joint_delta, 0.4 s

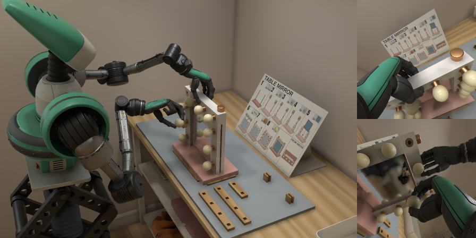R joints 30 3 -63 118 -58 -102 25, 444 -14 241, 53 -56 -64, 82 15 55, 26, tips 15 26 124, 24 67 125, 5 67 126, -11 43 56, -22 42 51. L joints 76 22 -55 97 44 -91 62, 561 -1 301, 0 -19 -98, -100 -1 0, 30, tips 16 -28 123, 21 -73 126, 4 -74 127, -12 -75 122, -27 -74 109. Torso joints 264. Base. Camera -106 -1275 1026, 35 80 -49, 91 -41 -2

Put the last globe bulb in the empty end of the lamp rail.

R607462359301335621756485t501523493i499490497m500488496r500500500l501500500 L500499500498499500501485t502478492i499514497m500507498r500502500l500502500 B500500500
